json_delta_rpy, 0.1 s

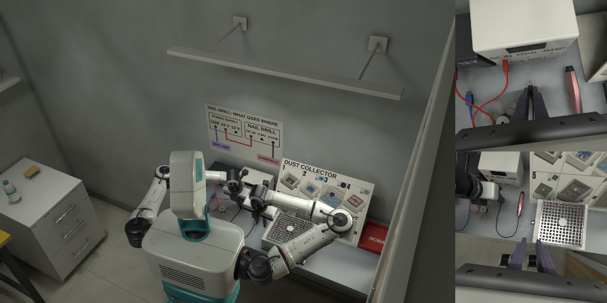R 357 -140 182, 27 6 -96, -12 -99 -9, 26. L 556 29 16, 26 -3 -97, -12 -99 0, 11. Base. Camera -658 -490 1494, 69 33 -65, 37 -93 -7

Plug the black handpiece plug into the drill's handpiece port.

{"left": {"grip": 0.00}}
